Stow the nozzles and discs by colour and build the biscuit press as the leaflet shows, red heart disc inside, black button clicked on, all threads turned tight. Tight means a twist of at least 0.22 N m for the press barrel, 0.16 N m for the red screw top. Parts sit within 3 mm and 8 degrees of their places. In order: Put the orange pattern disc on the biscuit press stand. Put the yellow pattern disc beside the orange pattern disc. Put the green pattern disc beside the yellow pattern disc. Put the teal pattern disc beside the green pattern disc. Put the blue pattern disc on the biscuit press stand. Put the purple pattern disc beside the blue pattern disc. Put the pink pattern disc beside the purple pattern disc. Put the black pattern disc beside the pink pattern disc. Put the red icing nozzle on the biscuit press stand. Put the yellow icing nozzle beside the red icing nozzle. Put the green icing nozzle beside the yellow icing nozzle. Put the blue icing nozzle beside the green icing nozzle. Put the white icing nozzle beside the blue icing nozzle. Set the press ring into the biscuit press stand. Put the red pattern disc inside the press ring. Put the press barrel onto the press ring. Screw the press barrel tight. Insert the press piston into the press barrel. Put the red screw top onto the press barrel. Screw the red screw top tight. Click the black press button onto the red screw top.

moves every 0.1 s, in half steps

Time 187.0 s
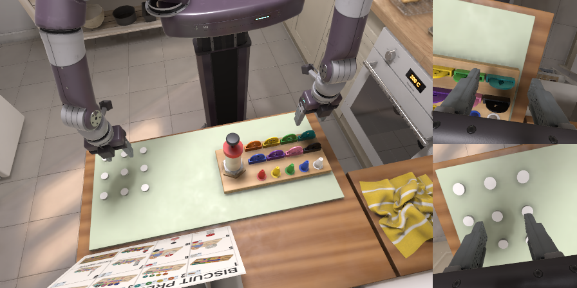C558 R417667345498599513598500519054e432550371 L562667373498599513598500518069e560545391

hold
hold
hold
hold
hold
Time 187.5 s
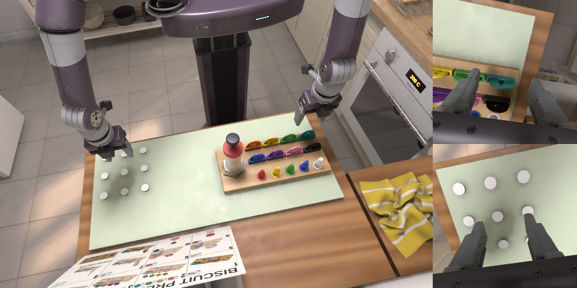C558 R417667345498599512598500519054e432550371 L562667373498599513598500518069e560545391

hold
hold
hold
hold
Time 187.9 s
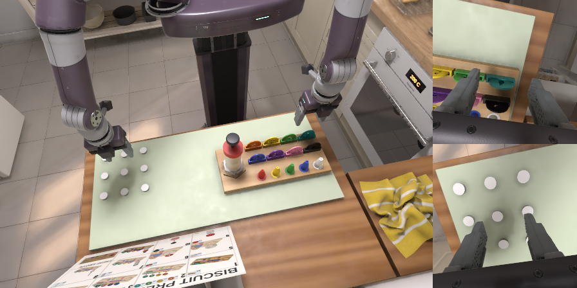C558 R417667345498599512598500519054e432550371 L562667373498599513598500518069e560545391

hold
hold
hold
hold
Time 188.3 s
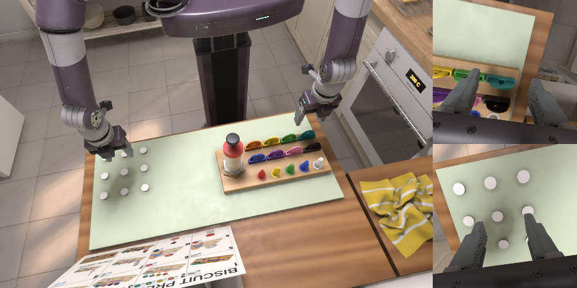C558 R417667345498599512598500519054e432550371 L562667373498599513598500518069e560545391

done
